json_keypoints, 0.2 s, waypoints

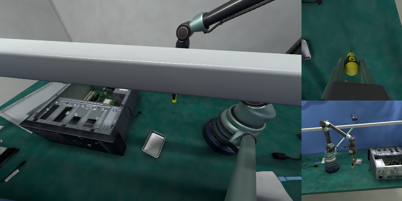R 277 98 937, -2 -1 -100, 25 -97 0, 26. Camera 44 413 1256, 54 -40 -74, -60 -80 0
{"arm": {"points": [279.5, 98.7, 1057.2, 271.8, 120.1, 937.2, 283.1, 75.9, 937.3]}}

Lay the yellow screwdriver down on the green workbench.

{"arm": {"points": [326.1, 109.8, 1031.2, 321.7, 127.5, 911.3, 330.6, 92.7, 911.2]}}
